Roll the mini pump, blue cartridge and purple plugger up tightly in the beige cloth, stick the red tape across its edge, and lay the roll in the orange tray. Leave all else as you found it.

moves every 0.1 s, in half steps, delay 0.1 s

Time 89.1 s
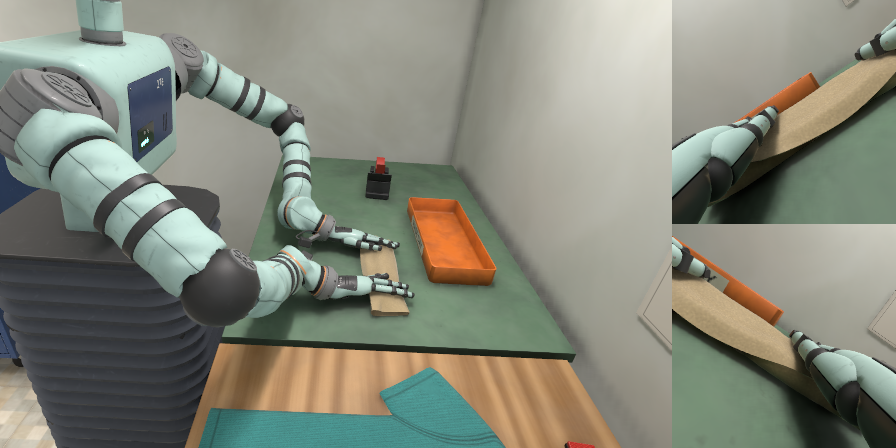C529 R529642420545587522589457489025t547587562i522621581m503629585e472578349 L528641455545587478411544490024t547413562i523380582m503372587e473578527

Rt500499501i500499500
Lm500498496
Rt499500500 L498498500m501498496
Rt500501499i500499499 Lm501498496
Ri500499499 Lm501498495
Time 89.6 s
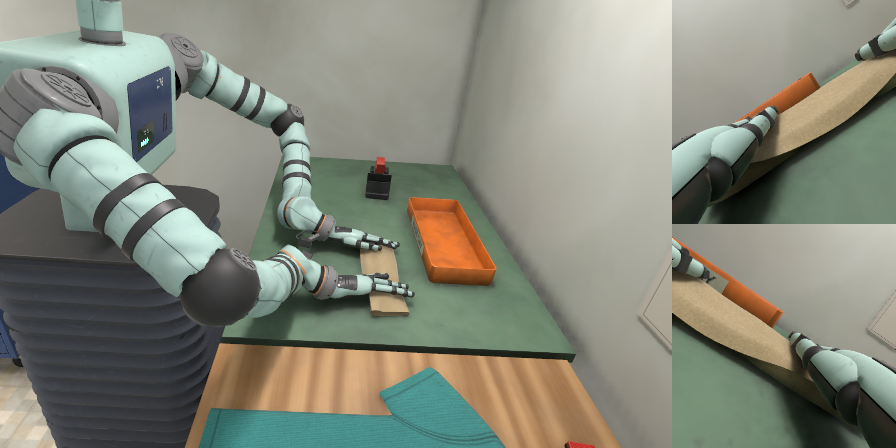C529 R529641419545587522589457489025t546587563i522620582m504629585e472578349 L528641455545587478411544490024t547413562i523380582m503372587e473578527

R498492502i500500499 L498490500m500497493
R498474502i500500498e506484497 L498472500m500498495
R498458500499500506500i500501496e513468491 L500456500502500504500m500501502
R500446500496498514500i500500499e518454488 L500446500503502512500m500499501
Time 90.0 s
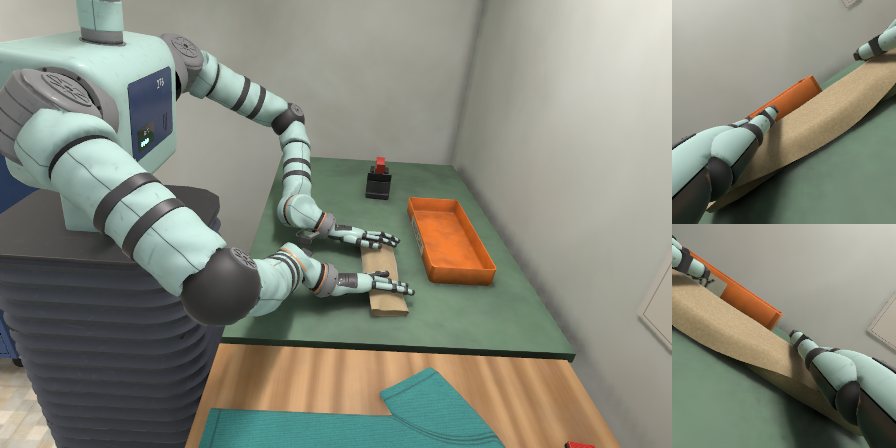C529 R529639420545587522589457489024t547587562i522619584m504629585e472577349 L528639455545587478411544490025t547413562i523380582m504369581e473577528

R504444498493496527500i500501498e525436489 L506444503505504527500m500501502
R508450497491496545500i500501499e536414500 L510452503511504546500m500502503
R510456499487494557500 L512456501513506558500
R510456499487492563500 L514456502515508562500
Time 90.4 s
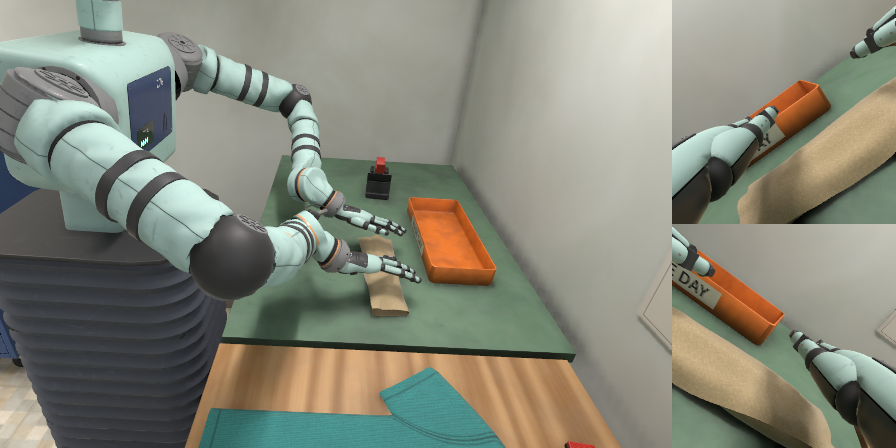C529 R529628419519597517598482493025t547587562i522620581m504629585e480558347 L528628456520596483402519495025t547413562i523380582m504370584e481558529

R510454497487494563500 L512456501515508562500
R510456497487494563500 L512456501513506562500
R510458501489492563500 L512458501513506562500
R510464501489492561500 L512462501513508562500
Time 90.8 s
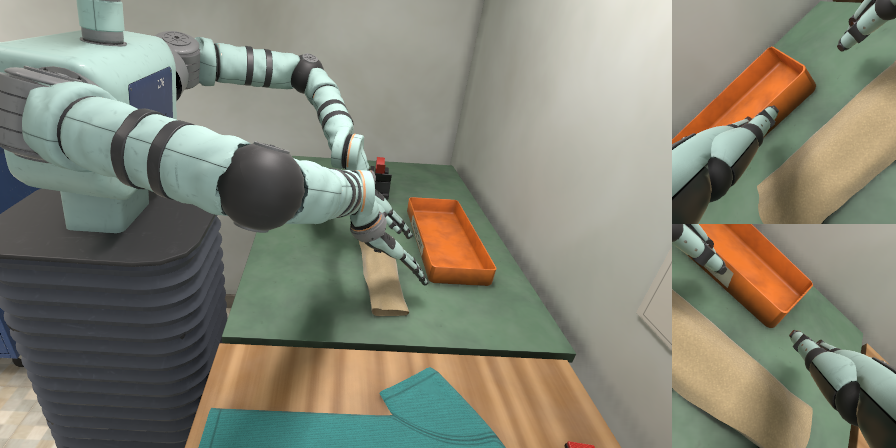C529 R530621418477597508597523497025t547587562i522620581m504629585e484545353 L530620457478597492402478499025t547413562i523380582m504371586e485545523

R506482501490494551500 L508480499510508552500
R502512502495496530500 L502512498505504529500
R494530501 L494532499503500510500
R482532500 L484532500
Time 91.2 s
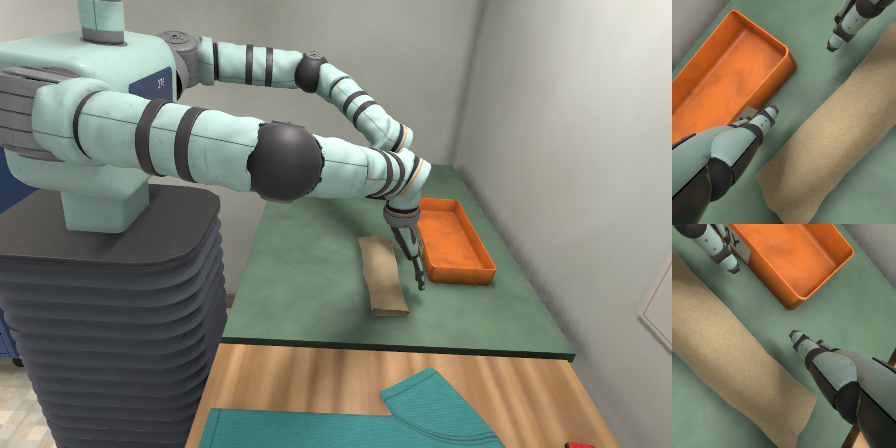C529 R531619418444583500583556499025t547587562i522620581m504629585e488546365 L531619457444583500417444501025t547413562i523380582m504371586e489546511

R470522499 L472522501
R460508499500502500500 L460510501
R454500501 L454500501
R452498500 L454496501
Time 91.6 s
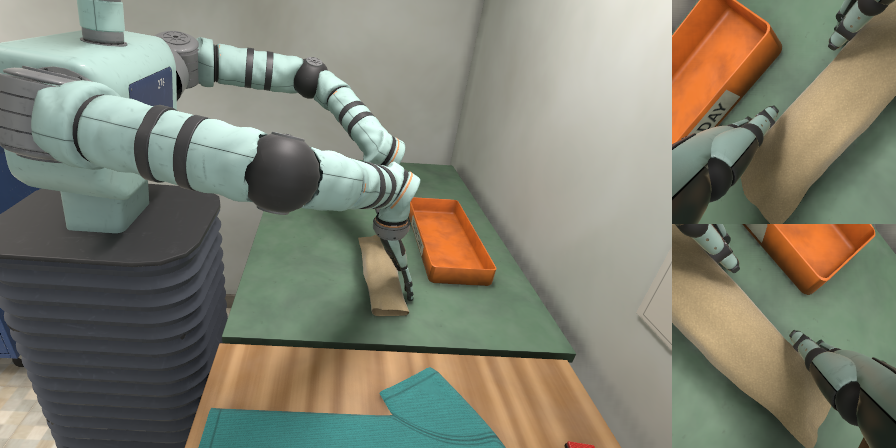C529 R526623418444583500583556499025t547587562i522620581m504629585e487547363 L526623457444583500417444500025t547413562i523380582m504371586e488547514

R454498501 L454496501
R454496501 L454498501
R452496500i500500501 L452498500
R452498498 L452496500
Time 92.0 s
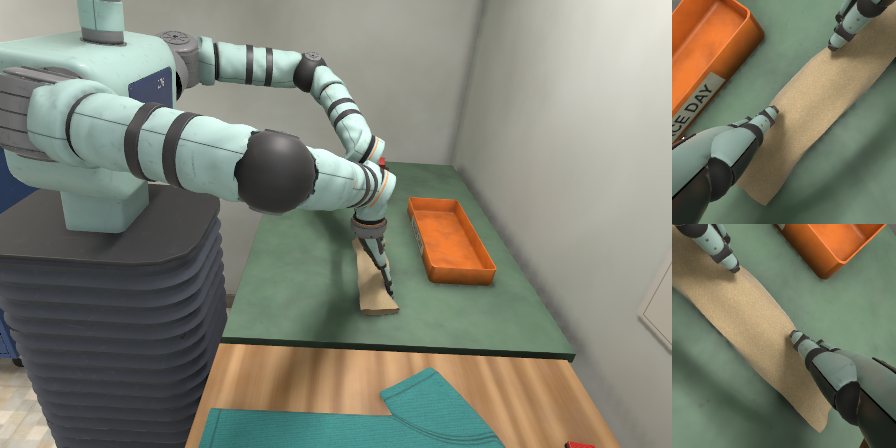C529 R514623418444583500583556499025t547587562i522621580m504629585e486544357 L514623457445583500417445500025t547413562i523380582m504371586e487544520

R456498501 L454496501
R460496501i500499501 L462496502
R472488501i500500499 L472490499
R492472499i500499500 L492472499
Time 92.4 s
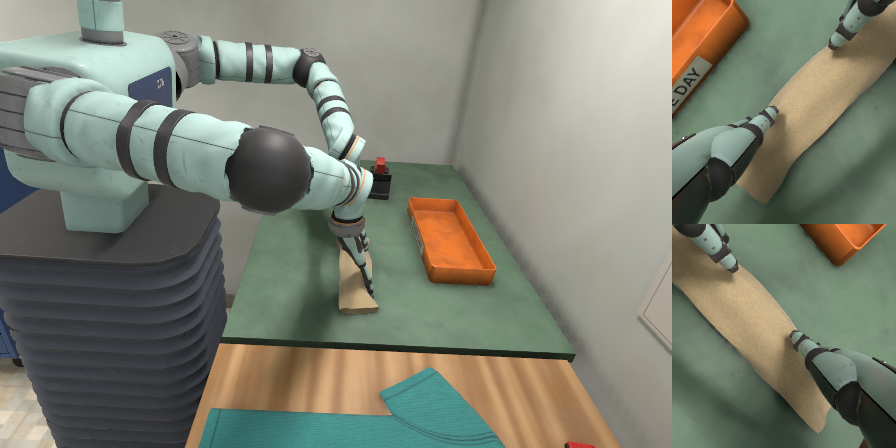C529 R506623418444583500583556499025t547587562i522621581m504629585e485543355 L506623458445583500417445500025t547413562i523380582m504371586e486543522

R502462498501498494500i500499501 L504460500501500494500
R502462498500500480500 L504462502500500480500
R498470498498500462500 L498472504500500462500
R489488495498500447500 L489490507500500448500
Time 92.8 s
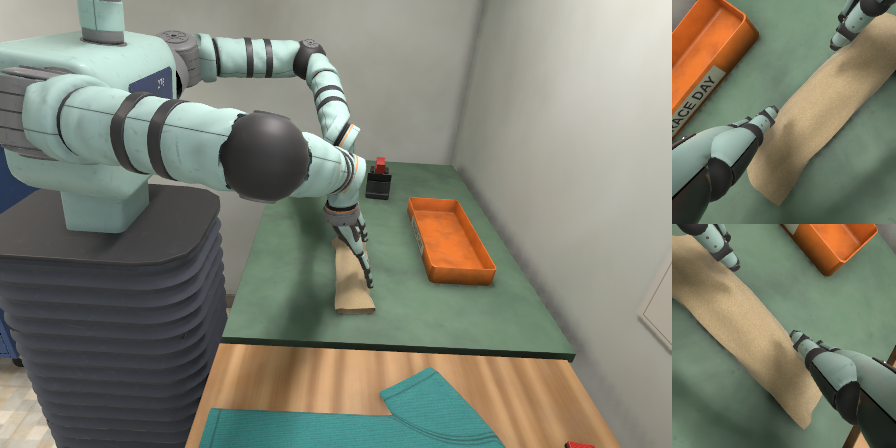C529 R506617418450587501587550499024t547587562i522620581m504629585e484538352 L506616458451587500413451500025t547413562i523380582m504371586e485537524

R482502496499500439500 L483502504499502439500
R482506496499500436500 L481506504499502436500
R484506496499500439500 L484508502499500439500
R488506499500500450500 L488508503500500450500
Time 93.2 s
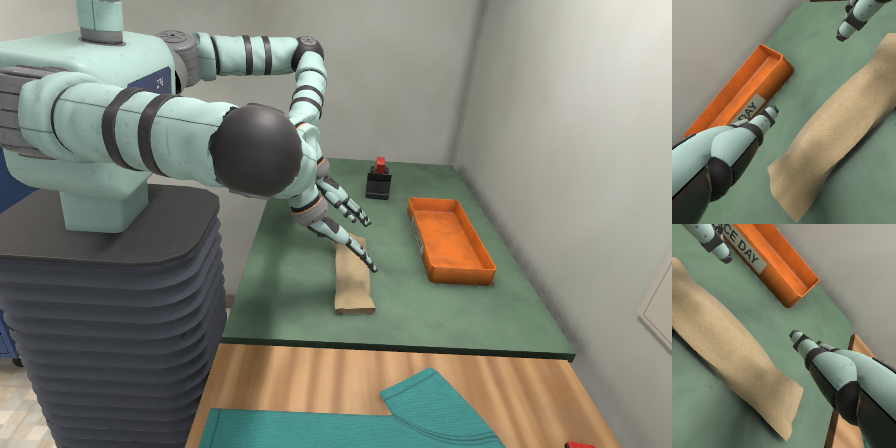C529 R504617417499600500600501499024t547587562i522620582m504629585e484540351 L505617459499600500400499501025t547413562i523380582m504371586e485540526

R490506499500500464500 L492504501500500464500
L494502501500500482500
R496500500498500496500
L498498500
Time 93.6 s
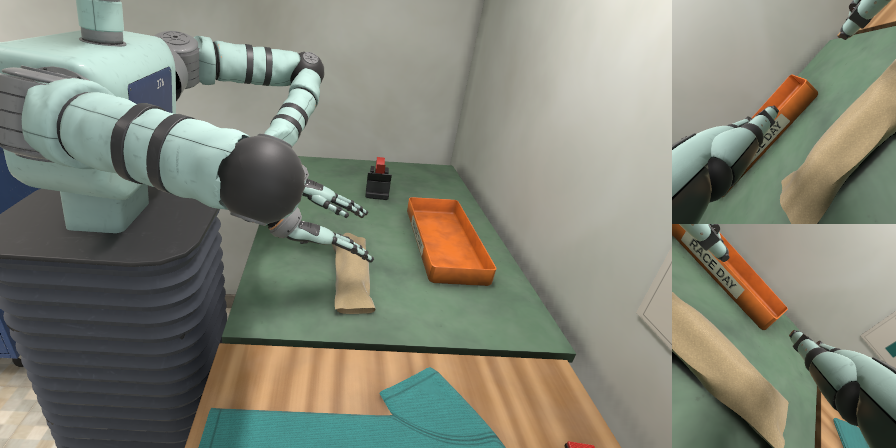C529 R504618417520598500598480498024t547587562i522620582m504629585e484545352 L504618459521598499402521501025t547413562i523380582m504371586e485546525

hold
R500506500502500496500 L498506498496500496500
R502522504509500489500e489548489 L500522496491498489500e491546509
R503542506516502480500e474590479 L501544494484496482500e476588519
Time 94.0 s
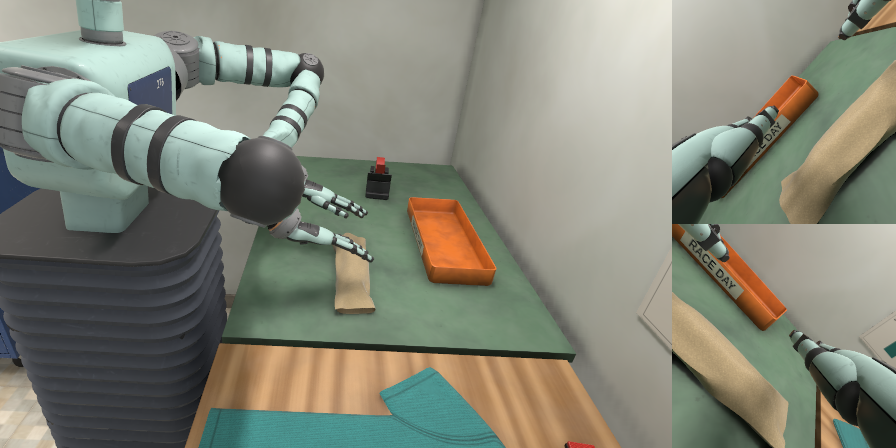C529 R504618417521598501598479498024t547587562i522620582m504629585e484546352 L504618459522597498403522501025t547413562i523380582m504371586e485547525

R507566509526504471500e457624475 L501564492475496471500e455624527
R507574509528504469500e444630477 L499574492471496468500e443630524
R501568506521502472500e445608486 L497570494477498473500e444608514
R500558504514502482500e452580494 L498556496484498482500e451578506
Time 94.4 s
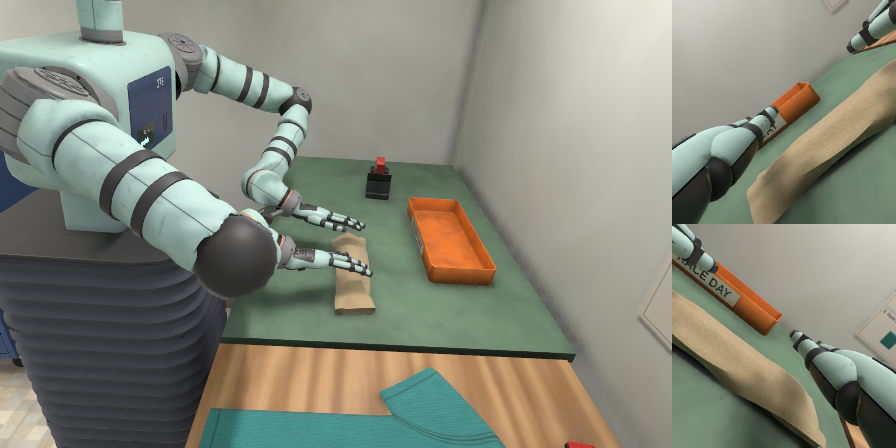C529 R506631419539591515592462491024t547587562i522620582m504629585e476570347 L505631457539591484408539493025t547413562i523380582m504371586e476571529

R500544502507502491500e464554498 L498542498491500491500e463552504
R504530498e478530499 L504530500e475532503
R514514498e490512499 L518514500e488516503
R526504499m499498503e498502500 L532504500e494506501
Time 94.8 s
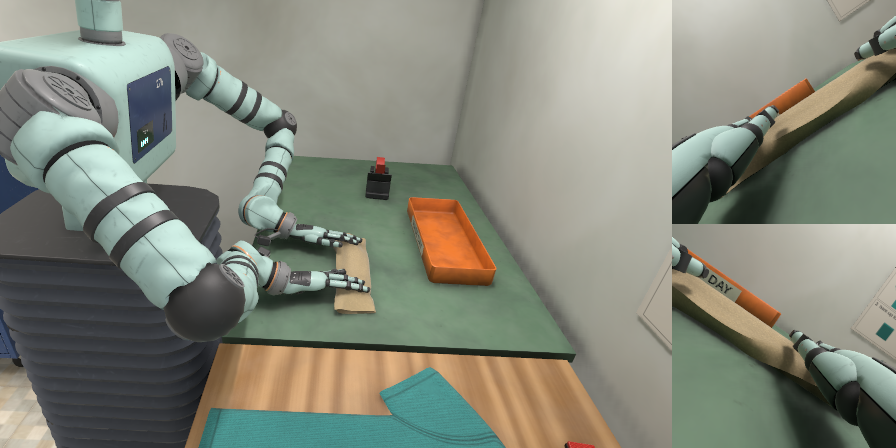C529 R508641420547586520588454488026t547587562i523621580m505631583e467583347 L507642456547585478412546489026t547413562i523379580m504370584e467584530

R538504500m498497504e500502500 L544502499e498504500
R544502499e504498502 L550500500i499501502e500502496
R544502499m498496504 L550498500m500501501e507498493
R544500499m499497503 L550498500
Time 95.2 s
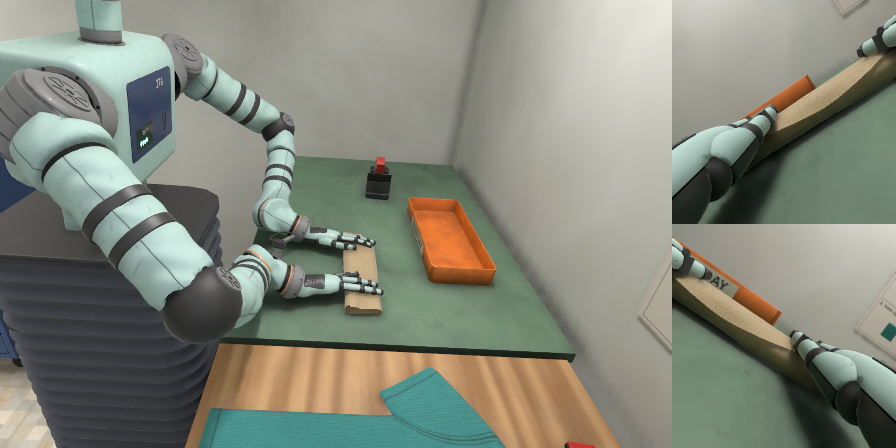C529 R516642420547586520588454488025t547587562i523620581m504629585e468582348 L517642456547585478412546489025t547413562i523379581m504371585e467584530

R542500499 L550500500i499500500m500501501
R540502499m500501500 L546500499
R534500500t499499502m501501499 L538500500t499500501i500500499
R522492499m501501499 L526490501m500500499e515484492
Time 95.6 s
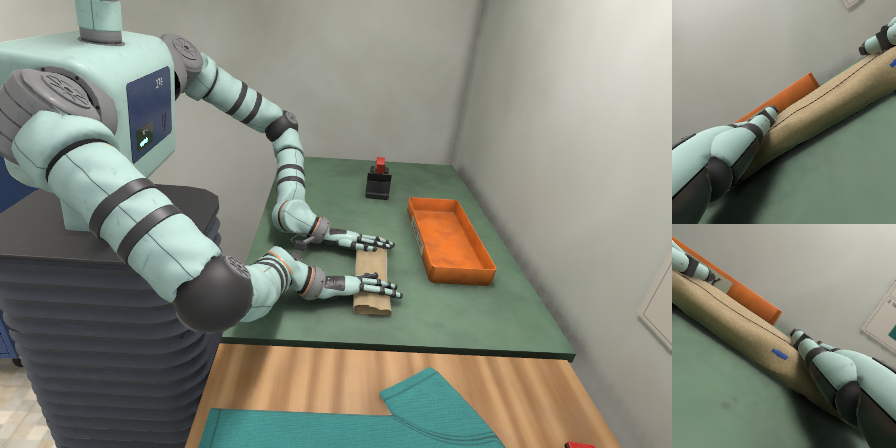C529 R525642420547586520588455487023t547588561i522620582m503628587e470581349 L526643456547585478412546489025t547413562i522379581m504372586e470583527

R508474499e510480497 L512472499i500499498e514478502
R496452500498500504500e514468487 L496452502505500505500t500501500i500499499e511472511
R484434496490498513500e516454482 L479434506513500514500t501500500i500498498m500499500e514458520
R475424493481496522500t500500499e520440480 L467424506520502522500t500500499m500500501e520446520
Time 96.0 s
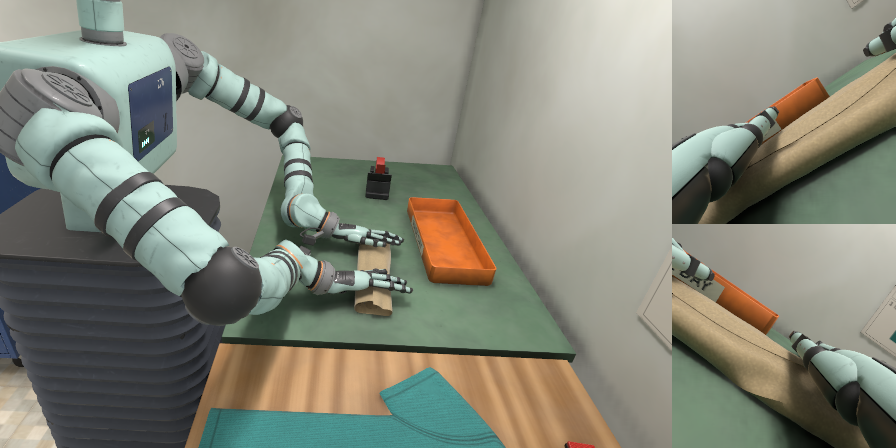C529 R528637420546587520589456488025t546587563i522620582m504629586e473576348 L530637456546586479411545490024t546413563i522380583m504372585e472578528

R467418492474496529500e524430487 L459418507525504529500i501498498m500500501e524436517
R465426492472496531500e523434495 L459424509527504529500e523438509
R472442495479496526500e518446500 L467442508522504523500e518450502
R482462496486498516500t500501500 L477462505514502516500t500500501
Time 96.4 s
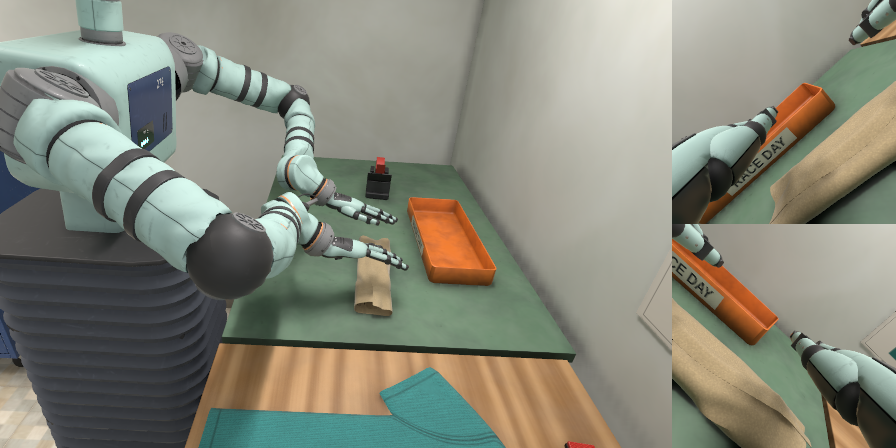C529 R521621417528596506596473497025t546587562i522620582m504629586e477563345 L521621458528596493404528498025t546413562i523379581m504371586e477565532

R490480499 Lm500500499
L496494500504500502500
Lm500500499
Rt501500500
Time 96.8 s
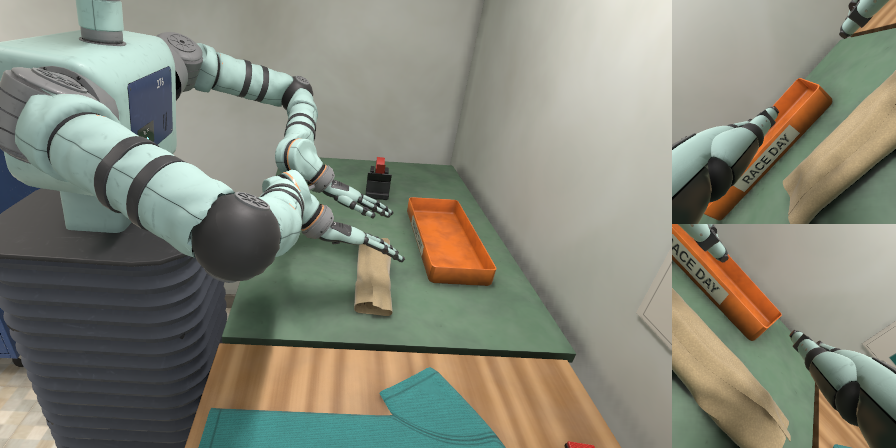C529 R518617417521598500598479499024t546588562i522620582m504629586e478558345 L518617459521598500402521501025t547413563i523379581m504371586e478561532

L498496500
hold
Rt498501500
Rt497501500
hold
Rt499500500
Rt502499500
hold
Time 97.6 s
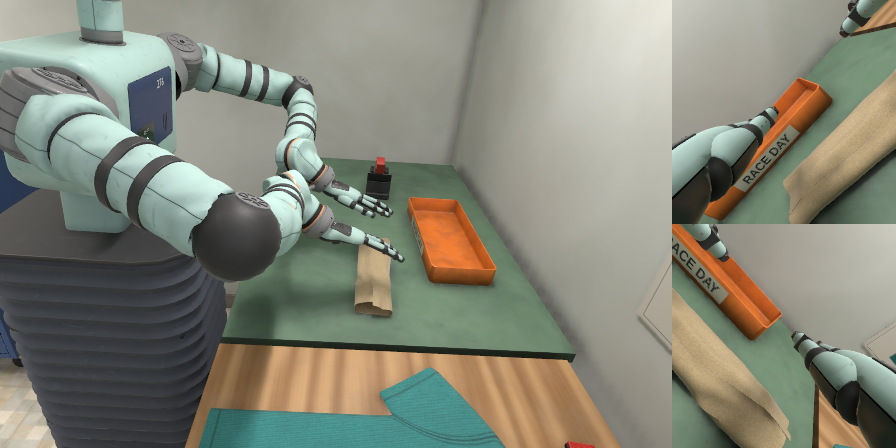C529 R518617417521598500598479499024t545588562i522620582m504629586e478558345 L518617459521598500402521501025t547413563i523379581m504371585e478561532

hold
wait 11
Li500501500
Lt509506503i499505505m500502502
Lt519527517i497513513m500511510
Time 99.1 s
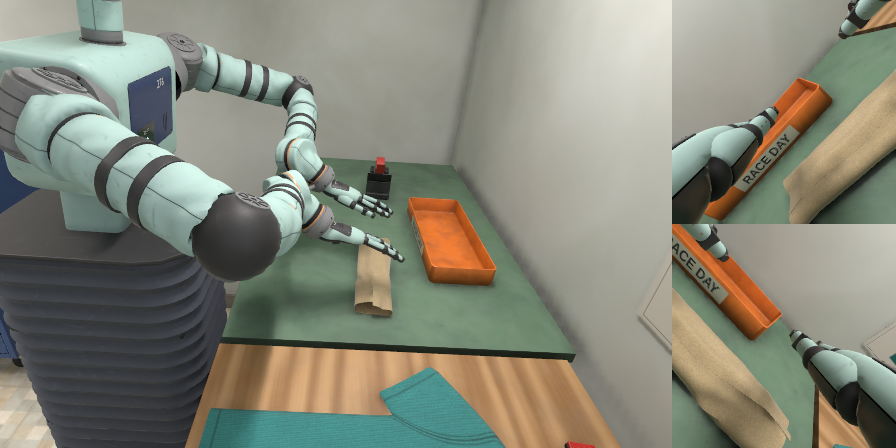C529 R518617417521598500598479499025t547587562i522620582m504629586e478558345 L518617459521598500402521501024t547413563i523380583m504371585e478561532

Lt512552532i496522517m500520514
Lt483572537i497522514m500528514
Lt452573525i498515508m500524509
Li499510504m500518506
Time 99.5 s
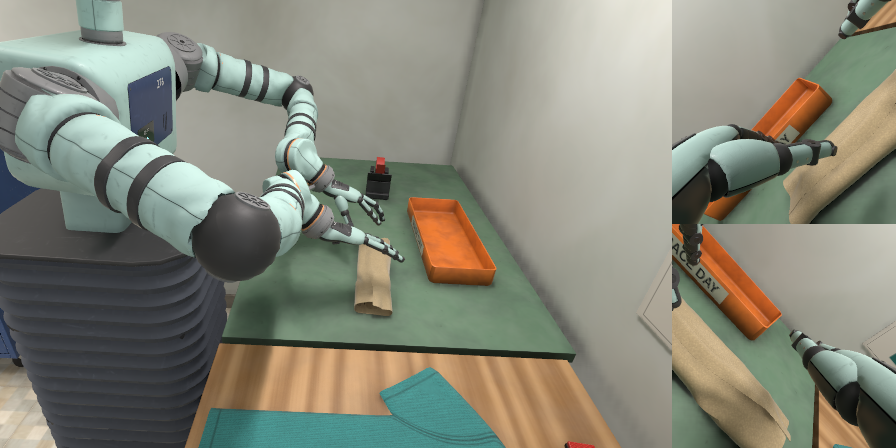C529 R518617417521598500598479499025t547587562i522620582m504629586e478558345 L518617459521598500402521501060t552473600i519404601m504397601e478561532

Lt474524500
Lt491511497
Lt495505498
R498498498500498500500 L500496502500502502500t496498501i500507502m500504500
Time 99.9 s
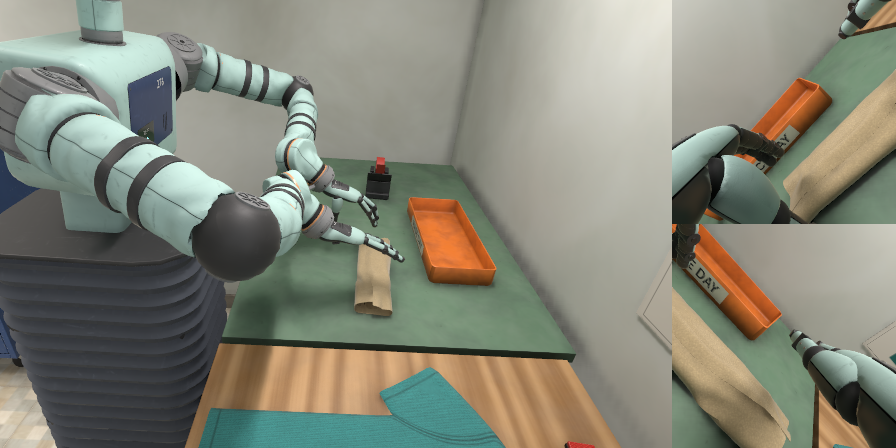C529 R518617417521598500598479499025t547587562i522620582m504629586e478558345 L518617459521598500402521501081t516509604i518411604m504410605e478561532

R503500492500486500500 L505486513503512508500t497490501i500513502m500509500
R505502489500470500500 L509472527506524517500t499486501i500515501m500512500
R506502485500458500500 L513462540507534527500t499488500i500511500m500511500
R506504481500454500500 L519454548510542533500t500490500i500510500m500511500
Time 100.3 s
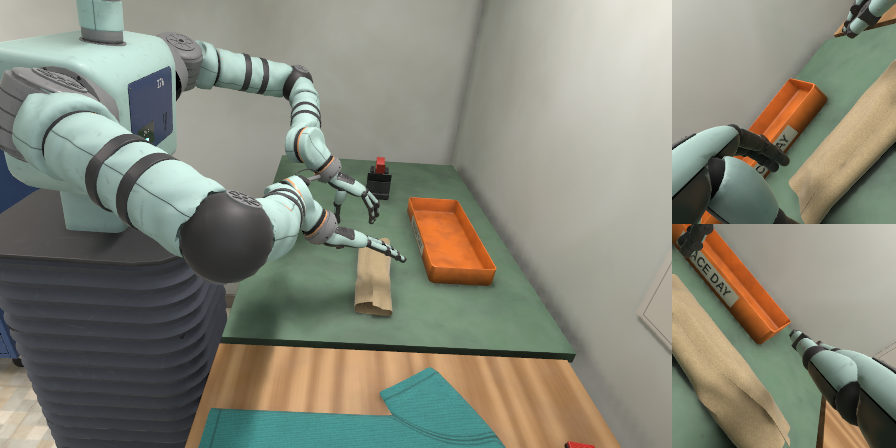C529 R519618415520598503597480514025t547587562i522620582m504629586e477556341 L520613463512599501402511514063t513498605i518425606m504420605e478555536

R509504479500452500500e480462461 L520450553510546533500t500489500i500511500m500512500
R510504479502452500500e484460468 L520450555510548533500t500488500i500511500m500512500
R510504479502452500500 L522456557512548532500t500489500i500508500m500512500
R510504479500450500500 L523464559515550528500t500491500i500506500
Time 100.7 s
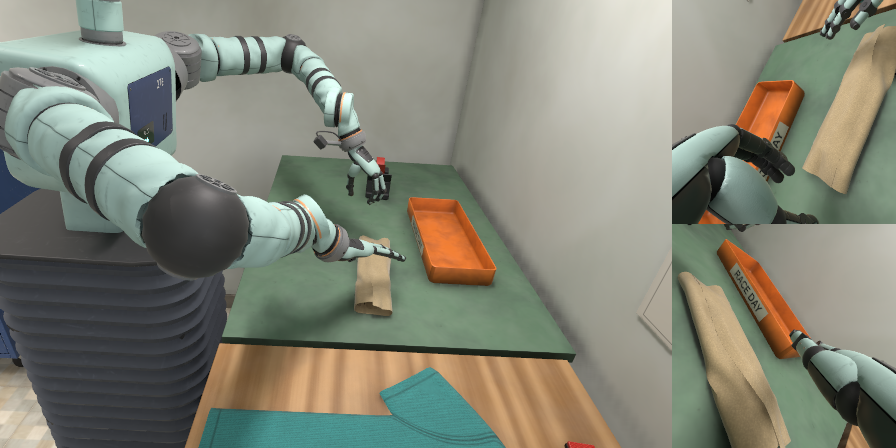C529 R521620411518598509585480548025t547587562i522620582m504629586e473549333 L524604475488599510413485547036t513485605i518438606m504435606e474538544

R510504481502450502500 L524472567518554520500t500497500i500504500m500506500
R510504481502452502500 L524482573521556512500m500501500
R510504481502452500500 L523488577523558511500t500494499i500505499m500503499
R510504481500452500500 L523490579523558511500t500498500i500501500m500502500
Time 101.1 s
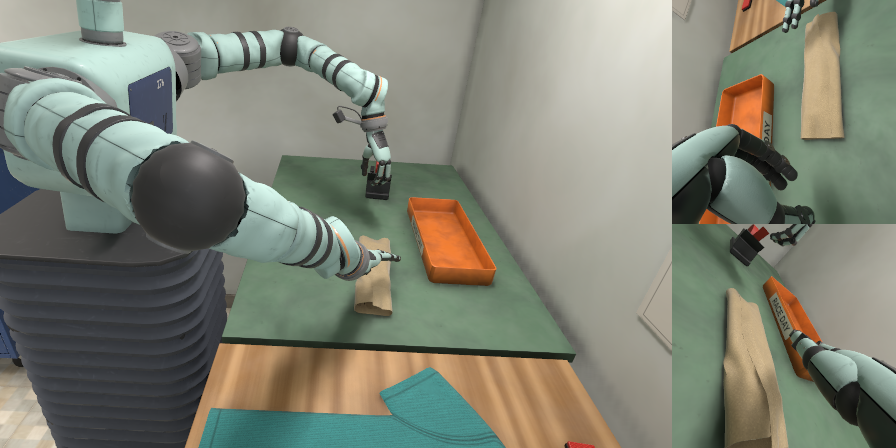C529 R524621407513598516561480576025t547587562i522620582m504629586e472540332 L529599491483594530442466574025t513480605i518443606m504441606e472534546

R510504481500452500500 L525490579523558511500t500499500
R510504481500452500500 L523492579525558509500i500498500
R510504481500458500500 L521492579525558509500
R508502485500466502500 L521490577523556509500
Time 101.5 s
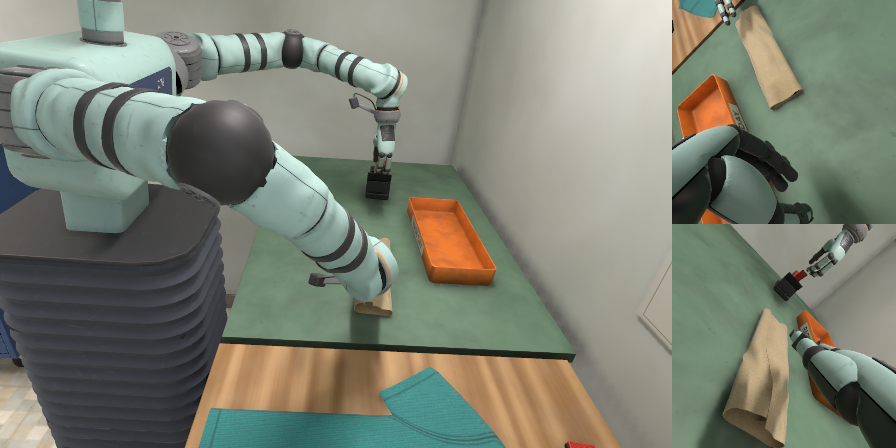C529 R527623402506598520526479594025t547587562i522620582m504629586e478533341 L536597512497585553487447584022t513478605i518444605m504443606e474536544

R501500492500480502500 L517492560519546508500
L509494543515532506500
L503494523510516501500
L499496506
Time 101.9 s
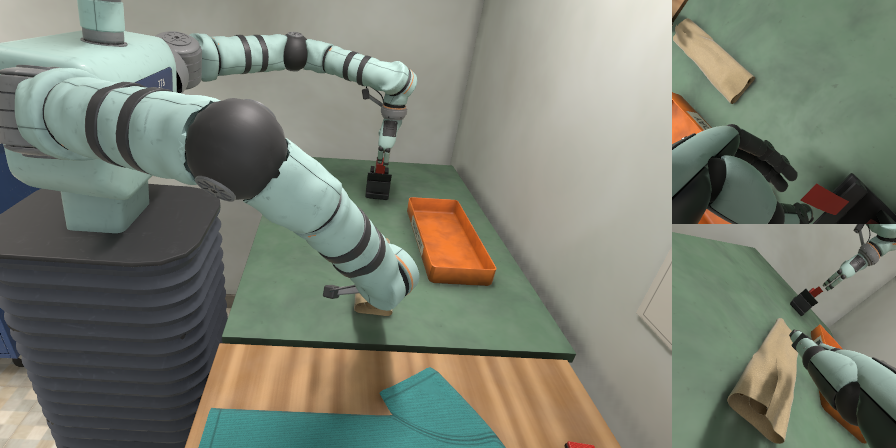C529 R527624401504598520518479596025t547587562i522620582m504629586e480533343 L540596522507580560510440579022t513478605i518443605m504443606e475536542

hold
hold
R513502495506502499500
R527508491515504496500
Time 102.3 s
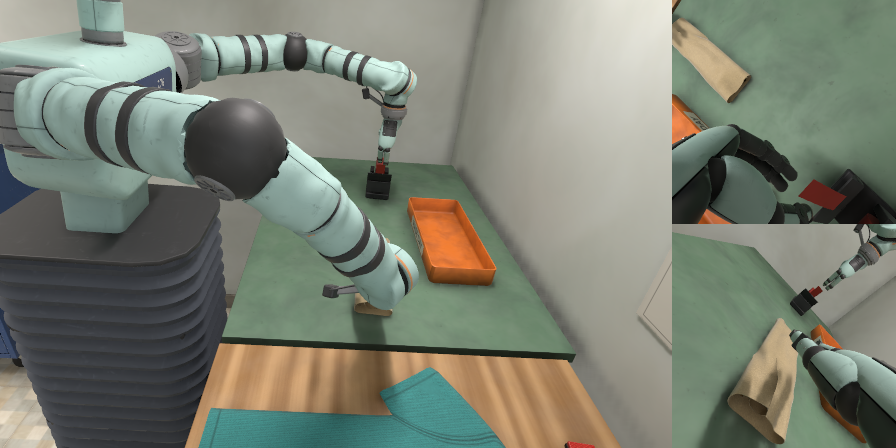C529 R527624401504598521518479596025t547587562i522620582m504629586e480533343 L540596522508579561510439578022t513478605i518443605m504443606e475536542

R540514487523506495500
R550518482529506493500
R551520480531506494500
R546522481529506493500
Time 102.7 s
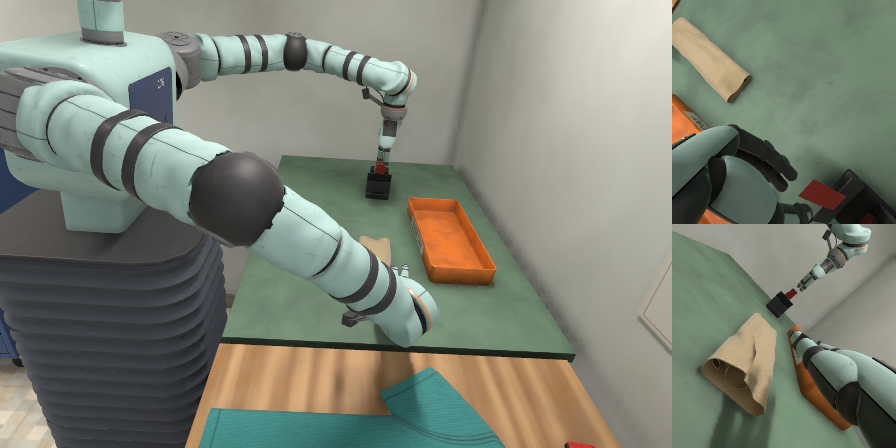C529 R538627398508592538520461590025t547587562i522620582m504629586e480546343 L540596522508579561510439578022t513478605i518443605m504443606e475536542

R534530486521506492500
R519534492511504495500
R506532499
R500528502500502498500
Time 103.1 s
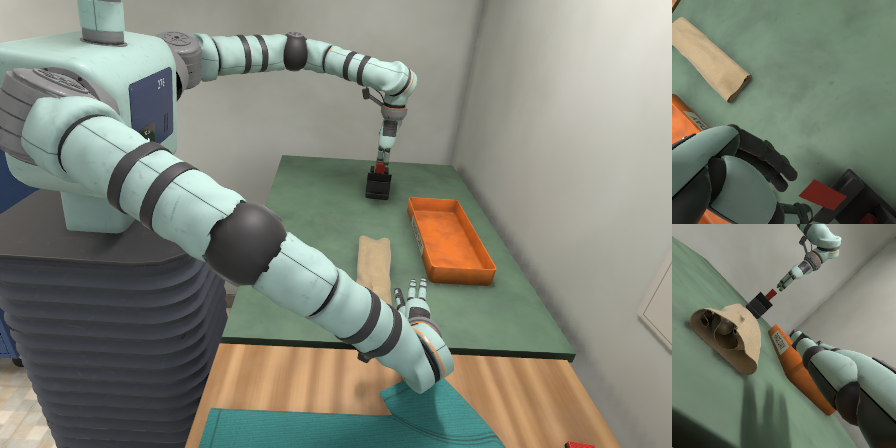C529 R545634396512586550522449583025t547587562i522620582m504629586e479563350 L540596522508579561510439578022t513478605i518443605m504443606e475536542

R498516500
hold
hold
hold
hold
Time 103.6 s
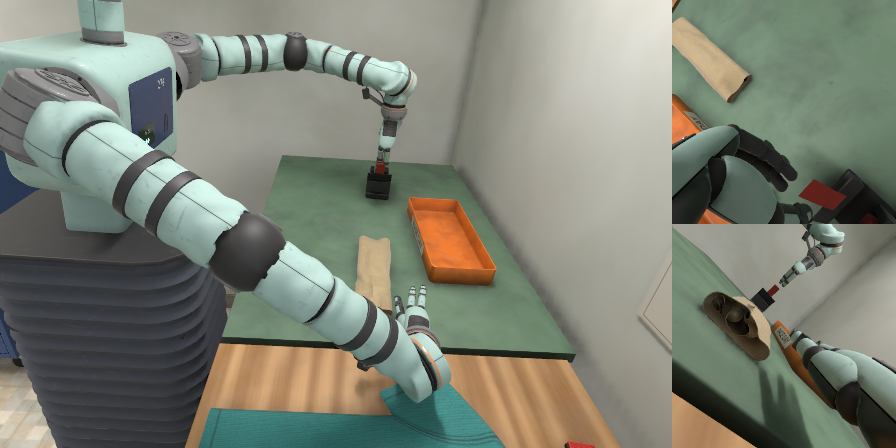C529 R545638396513586550522449583025t547587562i522620582m504629586e479569354 L540596522508579561510439578022t513478605i518443605m504443606e475536542

hold
R494494501
hold
hold
hold
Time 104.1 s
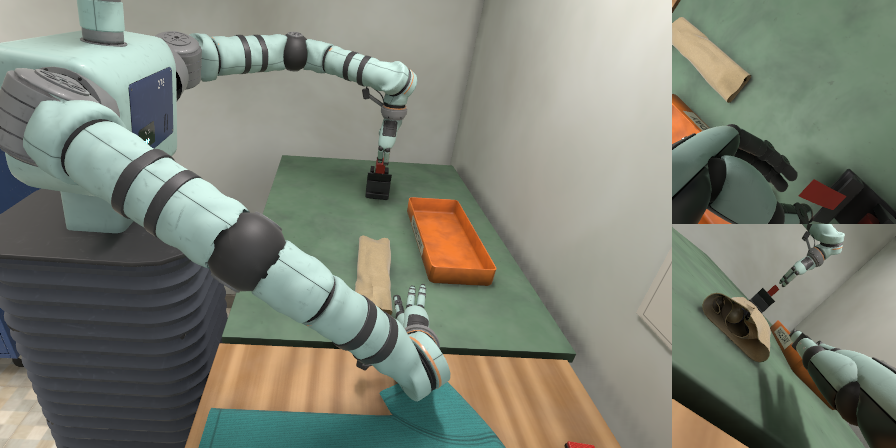C529 R545637396513586550522449583025t547587562i522620582m504629586e479568353 L540596522508579561510439578022t513478605i518443605m504443606e475536542

R496474500 L498498482494486499500t500505500i500495500m500495500
R496452502 L500498462488470497500t500511500i500489500m500489500
R492438503498504502500 L500496448484460496500t500515500i500485500m500485500
R485432506496514504500 L501498440480450496500t500518500i500483500m500483500
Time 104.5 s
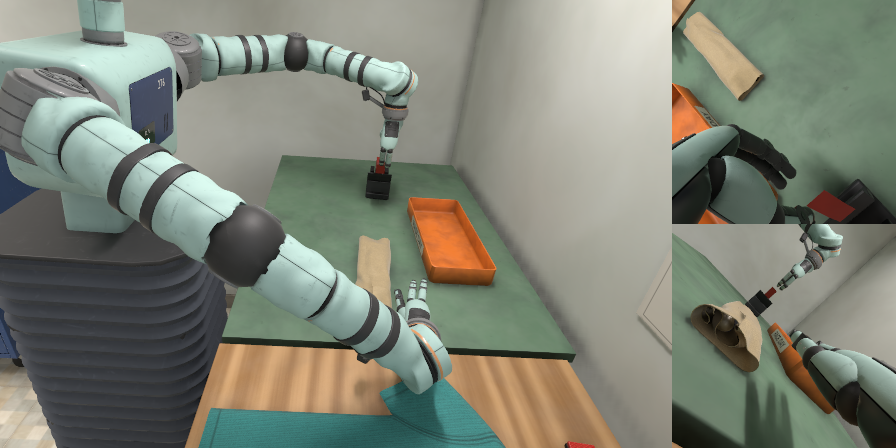C529 R545633396513586549522449583025t547587562i522620582m504629586e479563349 L540596518502582558500442582032t513482605i518438605m504438606e476536541

R478446514491532507500 L499500436480446496500t500518500i500483500m500483500
R471462521486548513500 L497504435478446495500t500518498i500483498m500482499
R467472524482554514500 L495508435479448491500i500489498e502498496
R465478526480556516500 L493514435481448488500i500495499
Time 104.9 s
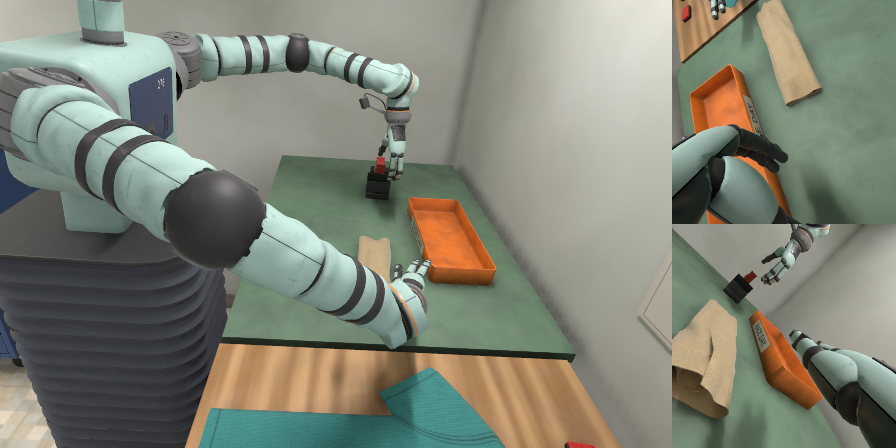C529 R541622399518590539544457579025t547587562i522620582m504629586e475547335 L540597504484589542465455582076t512505605i518416605m504417606e477537539

R463482526480556516500 L490520430484448484500
R467486526480554516500 L486528426486448480500
R474486531482556516500 L483532425488446479500
R479488538486558516500e528530539 L483534425488448479500
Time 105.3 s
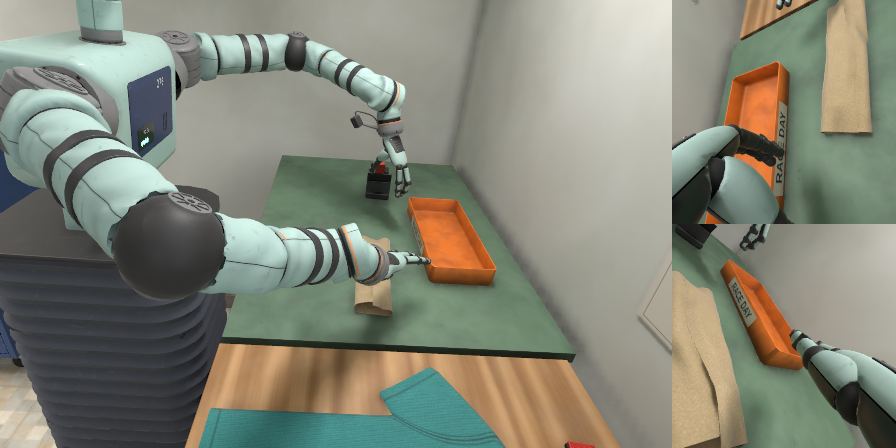C529 R534618404518597517579475557025t547587562i522620582m504629586e468552328 L538602487481595524430470565081t512511603i518411604m504410605e477536540

R485492547490558517500e543522561 L482536427486448478500
R490498549490556517500e550518576 L480536427486448478500
R490498547492550517500 L478536427488448479500
R492498537494540513500 L480534427488450481500
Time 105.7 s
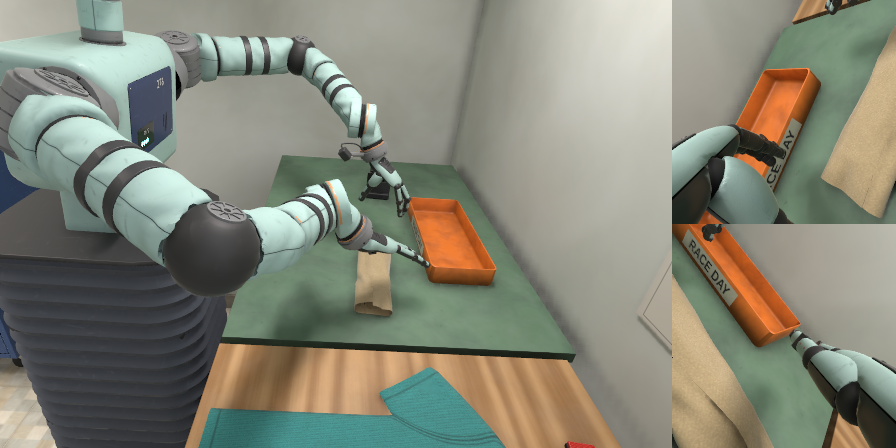C529 R530617413508600504598491518025t547587562i522620582m504629586e475558340 L535611471490599509406487533081t512511603i518411604m504410605e480539534

R495498522495522505500 L485524440490460483500
L489516458493472487500
R498498502498500500500 L493508477497484492500
R498498500 L495500493
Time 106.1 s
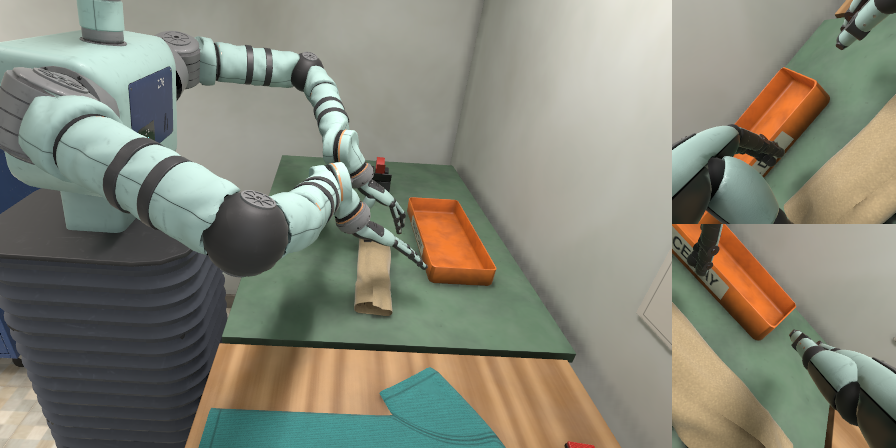C529 R529617418502600500600498499025t547587562i522620582m504629586e480559349 L533617458500600500400500503081t512511603i518411604m504410605e485546524

hold
hold
hold
hold
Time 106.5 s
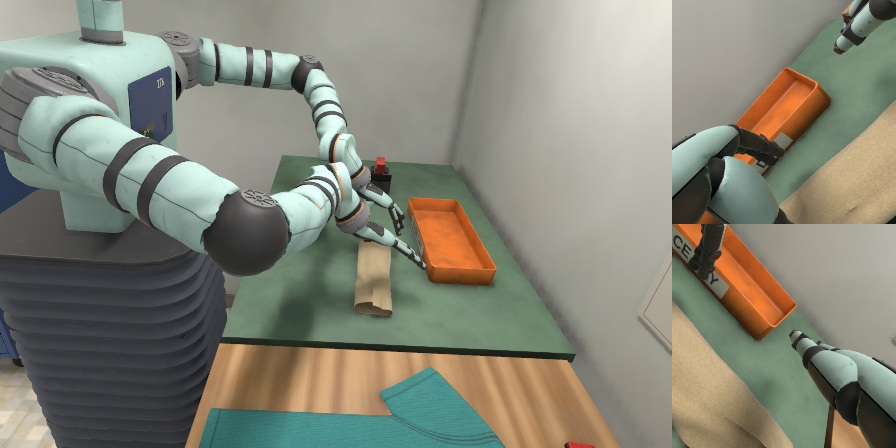C529 R529617418502600500600498499025t547587562i522620582m504629586e480559349 L532618457502600500400502501081t512511603i518411604m504410605e485547523

R500498500
hold
R498498500
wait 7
Rt508494504i499497504m500498502
Rt519473518i498489512m500491508
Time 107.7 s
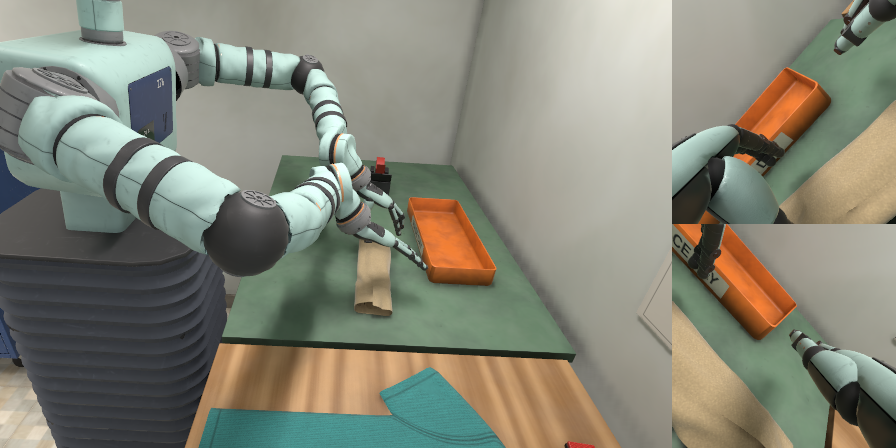C529 R529618418502600500600498499025t547587562i522620582m504629586e480559349 L532618457502600500400502501081t512511603i518411604m504410605e485547523

Rt511447533i496476519m500479515
Rt483428538i496475517m500468516
Rt451427525m500471510
Rt458453510i499490504
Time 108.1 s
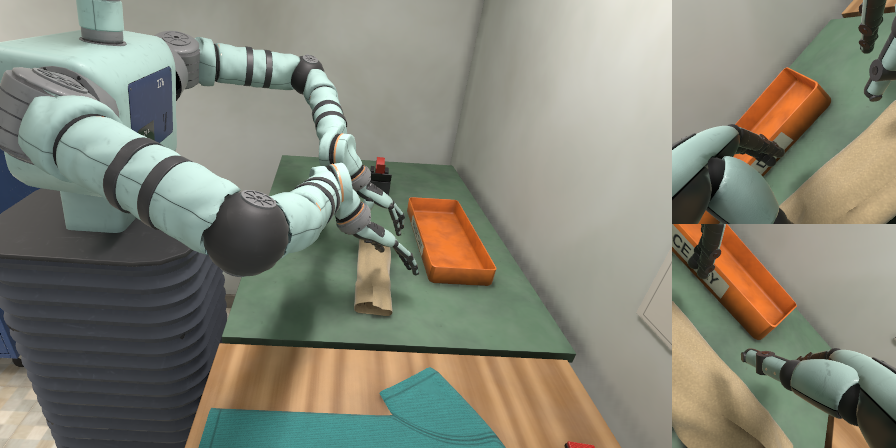C529 R529618418502600500600498499051t560539594i519599600m504607601e480559349 L532618457502600500400502501081t512511603i518411604m504410605e485547523

Rt471474499i500495502
hold
Rt494495498
Rt497498499
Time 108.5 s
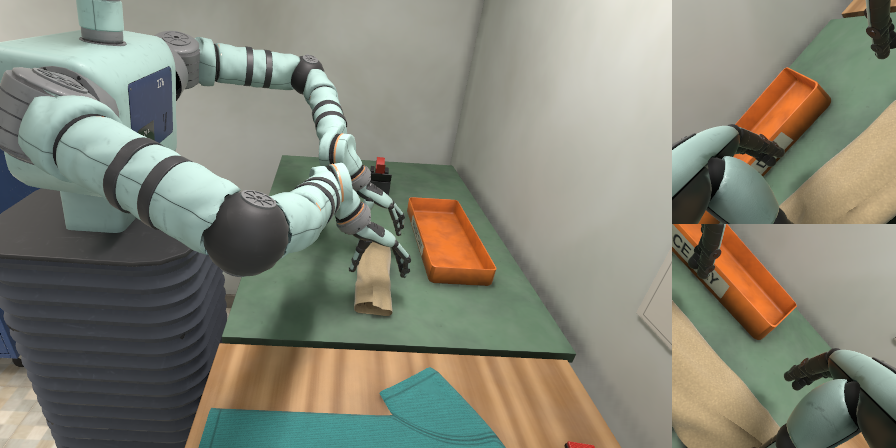C529 R529618418502600500600498499080t515491604i518589604m504590605e480559349 L532618457502600500400502501081t512511603i518411604m504410605e485547523

hold
hold
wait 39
R498512500 L498512500
R498528500 L498528500
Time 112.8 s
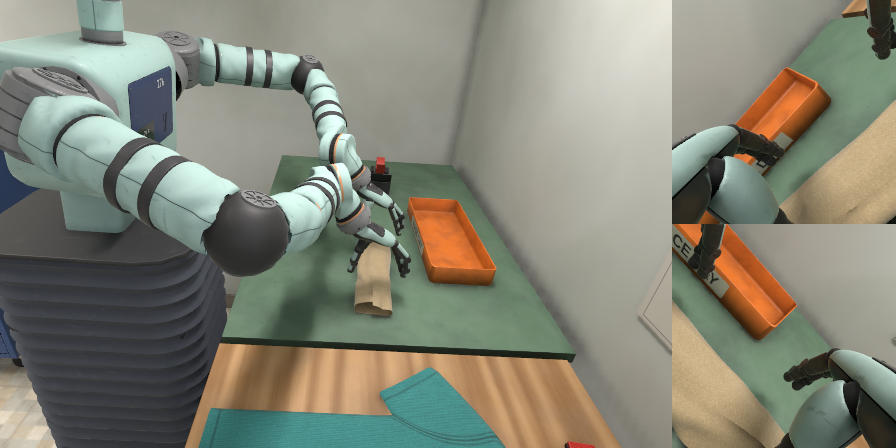C529 R529618418502600500600498499080t512489603i518589604m504590605e480559349 L532618457502600500400502501081t512511603i518411604m504410605e485547523

R498536500 L498540500
R498540502502502500500 L498544500
R498538500 L498538502500500500500
R498530500t500502501i500499501m500498501 L496530502t500498501i500502501m500503501
